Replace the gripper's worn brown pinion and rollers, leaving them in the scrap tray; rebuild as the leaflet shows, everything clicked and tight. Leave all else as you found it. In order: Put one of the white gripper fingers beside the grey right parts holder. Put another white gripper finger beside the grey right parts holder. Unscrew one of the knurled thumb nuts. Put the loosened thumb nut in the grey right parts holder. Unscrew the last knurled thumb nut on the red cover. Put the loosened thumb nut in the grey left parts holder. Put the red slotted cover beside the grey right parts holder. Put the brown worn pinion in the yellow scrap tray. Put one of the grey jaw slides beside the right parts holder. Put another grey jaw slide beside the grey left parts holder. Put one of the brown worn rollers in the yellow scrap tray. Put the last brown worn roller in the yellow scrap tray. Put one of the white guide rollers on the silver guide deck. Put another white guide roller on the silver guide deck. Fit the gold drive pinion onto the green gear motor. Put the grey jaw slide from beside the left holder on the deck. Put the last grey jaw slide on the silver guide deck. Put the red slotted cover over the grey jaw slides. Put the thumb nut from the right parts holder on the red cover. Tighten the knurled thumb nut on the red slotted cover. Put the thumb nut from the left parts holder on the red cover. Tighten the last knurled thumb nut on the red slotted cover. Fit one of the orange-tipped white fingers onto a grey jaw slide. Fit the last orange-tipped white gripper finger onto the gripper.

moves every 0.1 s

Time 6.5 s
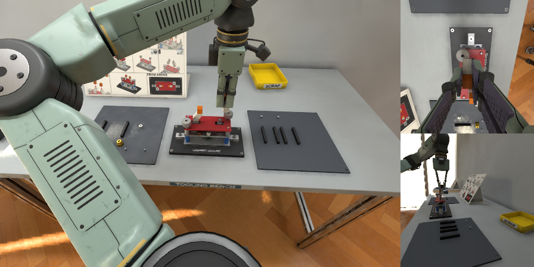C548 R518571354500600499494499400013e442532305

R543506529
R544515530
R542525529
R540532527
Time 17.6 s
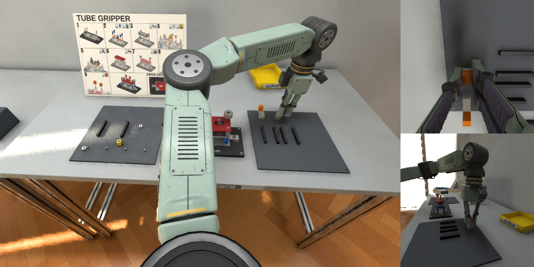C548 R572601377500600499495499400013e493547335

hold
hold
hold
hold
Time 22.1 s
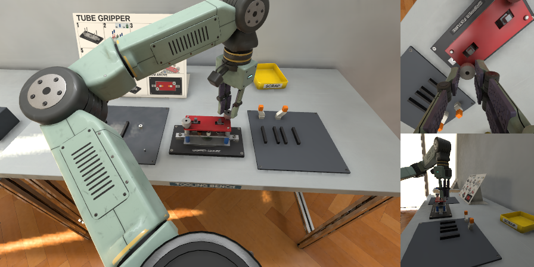C548 R520582355500600500429500571024e444545314

R501500500500468500500
R501500500500451500500
R501500500500442500500
R501500500500442500500
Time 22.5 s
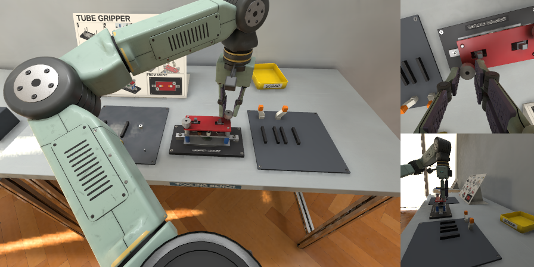C548 R520582355500600500404500527024e444539311

R501500500500442500500e501488494
R501500500500441500500e501494497
R501500500500441500500e500500500
R501500500500441500500e500502501
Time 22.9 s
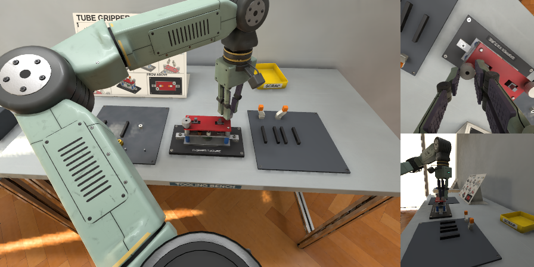C548 R520582355500600500422500438024e444536309

R500500500500441500500e500499500
R500500500500441500500e500502501
R500500500500441500500e501498499
R500500500500441500500e501500500
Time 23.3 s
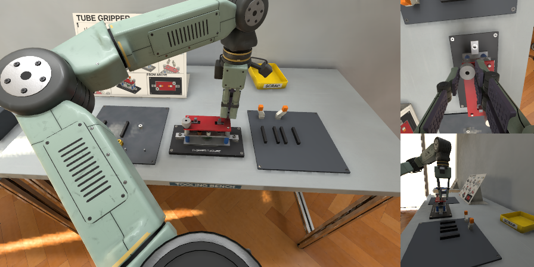C548 R520582355500600500496500400024e444535309

R500500500500441500500e501498500
R500500500500442500500e500501501
R500500500500442500500e500501501
R500500500500442500500e500500500
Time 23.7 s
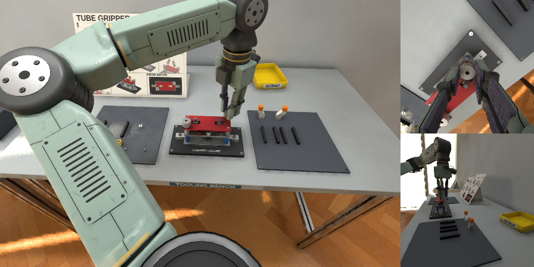C548 R520582355500600500572500431024e444536309

R500500500500441500500e500502501
R500500500500441500500e501499500
R500500500500441500500e500502501
R500500500500441500500e501500501
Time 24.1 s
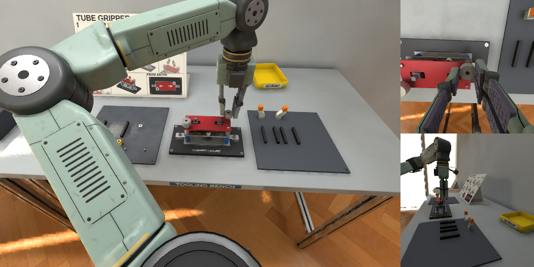C548 R520582355500600500600500498024e443536309

R500500500500441500500e501501501
R500500500500442500500e501497499
R500500500500442500500e501498500
R500500499500441500500e501500501
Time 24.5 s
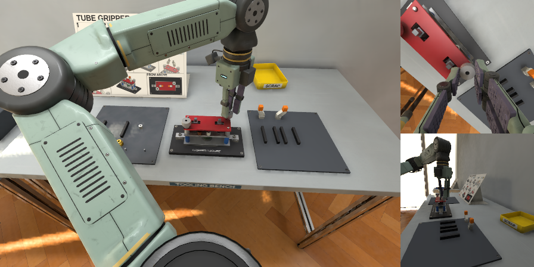C548 R520582355500600500560500580024e443535309

R500500500500440500500e501499500
R501500500500446500500
R500500500500465500500
R500500500500486500500
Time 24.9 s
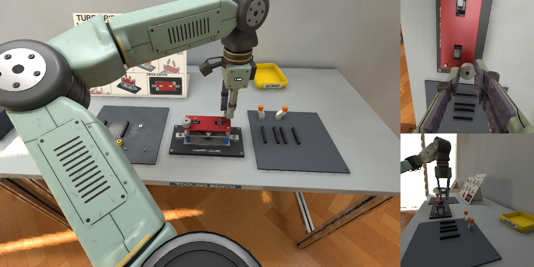C548 R520582355500600500492500600024e444532308

hold
hold
R500500499500506500510
R500500499500515500509
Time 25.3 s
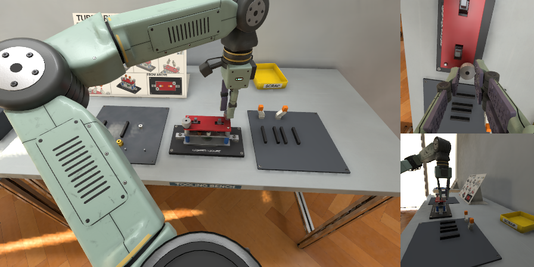C548 R520582355500600500490500600024e444532307

R500500499500533500500
R500500500500551500500e499523513
R500500501500561500500
R500501501500561500500
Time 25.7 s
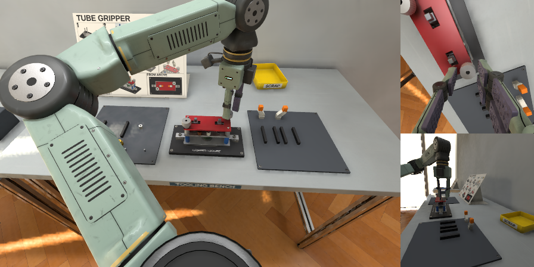C548 R520582355500600500554500584033e443540311

R500500500500562501500e501512507
R500500500500562501500e502507505
R500500500500562500500e501500501
R500501501500563500500e500502501
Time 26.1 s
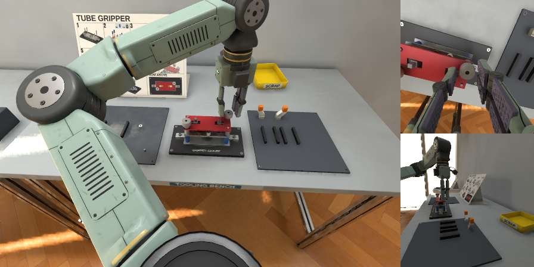C548 R520582355500600500598500522033e443544314

R500500501500562500500e500496498
R501500500500563500500
R500500500500562500500e500499499
R500500500500562500500e500500500
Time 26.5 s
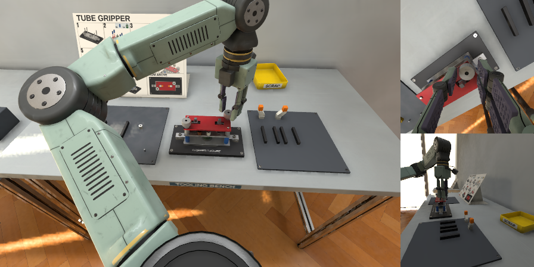C548 R520582355500600500578500438033e444545314

R500500500500562500500e500496498
R501500500500562500500e500501501
R500500500500562500500e500500500
R500500500500562500500e500502501
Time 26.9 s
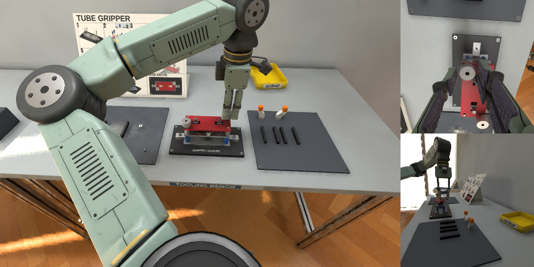C548 R520582355500600500489500401033e444544314

R500500500500562500500e500500500
R501500500500561500500e501496499
R500500500500562500500e501499500
R500500500500563500500e500500500
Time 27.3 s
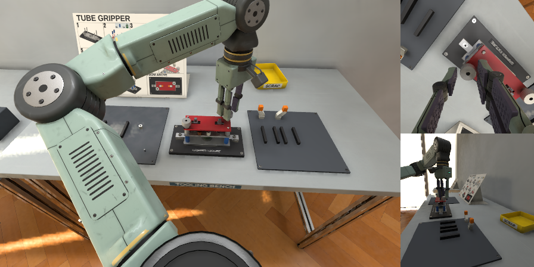C548 R520582355500600500416500446033e443544313

R500500500500563500500e500502501
R500500499500563500500e500497499
R500501499500562500500e501502501
R500500500500558501500
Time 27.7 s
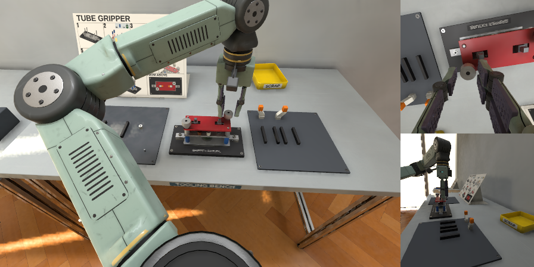C548 R520582355500600500406500533033e443544313

R500500500500537500500
R500500500500514500500
hold
hold
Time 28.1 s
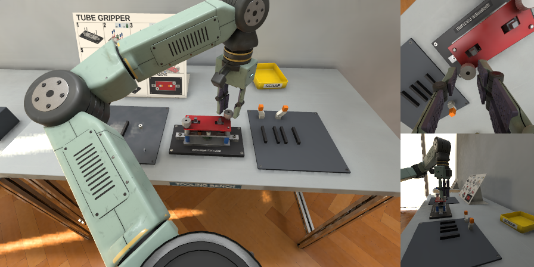C548 R520581355500600500422500562033e444547315

R500501500500494500487
R500500500500485500500
R500500500500467500500
R500500501500450500500
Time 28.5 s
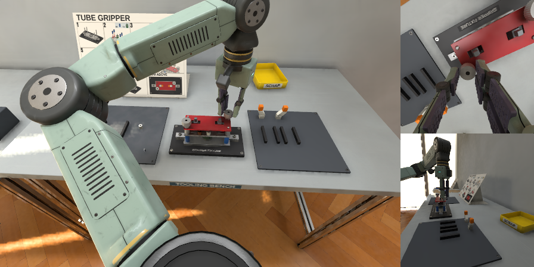C548 R520582355500600500409500542025e444545314

R501500500500440500500
R501500500500437500500e501473487
R501500500500438500492e501480490
R501500500500438500500e500491495
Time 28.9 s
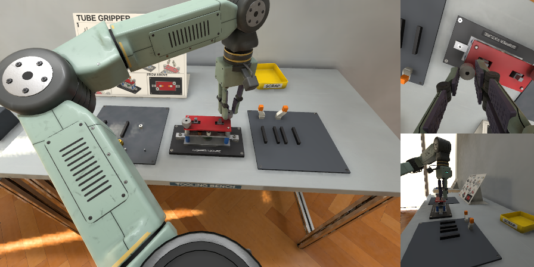C548 R520582355500600500406500467024e444536310

R501500500500438500500e500502501
R501500500500438500504e500502501
R500500500500438499500e499501500
R500500500500438499500e499501500
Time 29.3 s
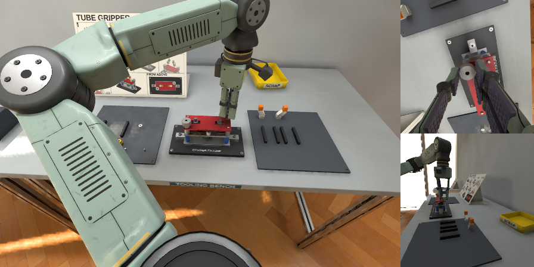C548 R520582355500600500477500403024e444536309

R500500500500438500500e500498499
R500500500500438500500e500502501
R500500500501439500500e500499499
R500500500501437500500e500501500
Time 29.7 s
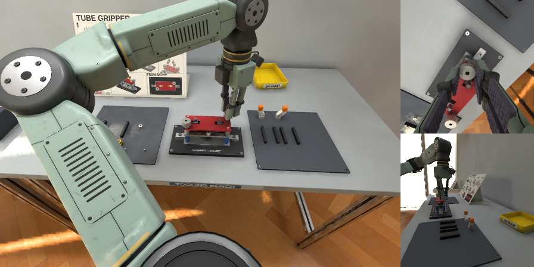C548 R520582355500600500561500421024e444536309

R500500500500437500500e500500500
R500500500500438500500e501498500
R500500500500438500500e500500500
R500499500500437500500e500497498
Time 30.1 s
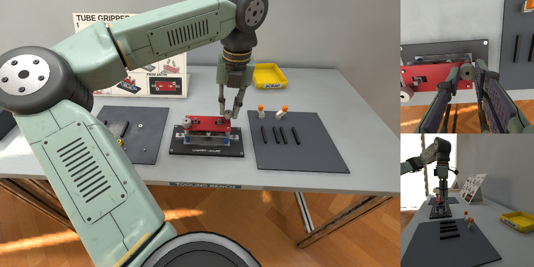C548 R520582355500600500600500499024e444536309

R500499500500438500500e500500500
R500499499500438501500e500503502
R500499499500437501500e501500501
R500499499500438500500e501501501
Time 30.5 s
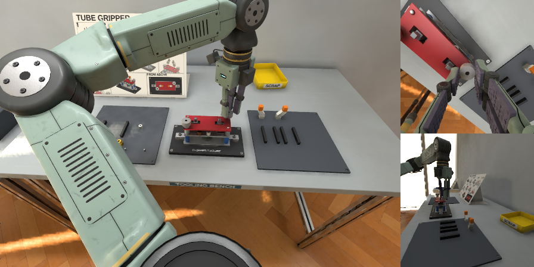C548 R520582355500600500564500577024e444536309

R500499499500437500500e501495498
R500499499500441500500
R500499499500463500500
R500500499500485500500
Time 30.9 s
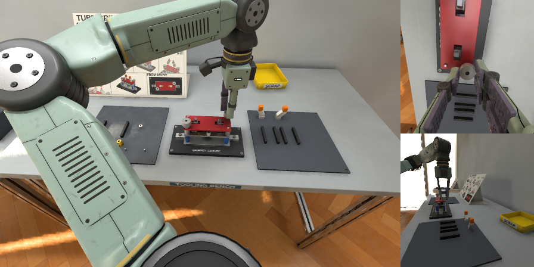C548 R520582355500600500493500600024e444532307

hold
hold
R500500500500500500500
hold
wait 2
